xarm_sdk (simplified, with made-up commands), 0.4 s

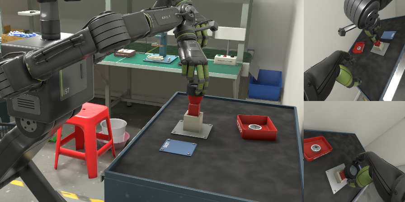R 509 32 144, 0 -1 -100, 61 -79 1, 53, tips 15 13 124, 24 81 126, 6 80 125, -10 43 56, -22 41 51. L 435 244 226, 3 -2 -100, -88 47 -4, 52, tips 15 -13 124, 24 -80 125, 6 -80 125, -10 -40 66, -21 -39 59. Base. Camera 747 -983 458, -33 88 -33, 93 36 3
right.set_servo_cartesian([509.5, 31.6, 143.7, 179.2, 0.3, 37.7])
right.set_gripper_position(470)
right.move_thumb(15.2, 12.8, 124.4)
right.move_index(23.8, 81.2, 125.7)
right.move_middle(5.9, 80.5, 125.5)
right.move_ring(-10.0, 43.2, 55.5)
right.move_little(-21.8, 41.5, 50.7)
left.set_servo_cartesian([434.5, 244.2, 226.4, -177.8, 0.1, -118.1])
left.set_gripper_position(464)
left.move_thumb(15.0, -12.9, 124.3)
left.move_index(24.0, -80.4, 125.3)
left.move_middle(6.1, -80.3, 125.3)
left.move_ring(-9.9, -40.2, 65.8)
left.move_little(-21.5, -38.7, 59.4)
base.move(0.0, 0.0, 0.0)

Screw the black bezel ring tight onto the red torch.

right.set_servo_cartesian([508.9, 30.7, 143.7, 179.5, 0.7, 81.4])
right.set_gripper_position(567)
right.move_thumb(15.1, 7.5, 124.5)
right.move_index(23.8, 85.6, 125.7)
right.move_middle(5.9, 86.5, 125.5)
right.move_ring(-9.9, 40.9, 60.0)
right.move_little(-21.8, 39.5, 55.7)
left.set_servo_cartesian([434.2, 243.7, 226.7, -177.9, 0.2, -118.1])
left.move_thumb(14.3, -12.7, 124.3)
left.move_index(24.0, -80.8, 125.1)
left.move_middle(6.1, -80.1, 125.2)
left.move_ring(-10.0, -40.2, 65.7)
left.move_little(-20.7, -38.9, 58.6)
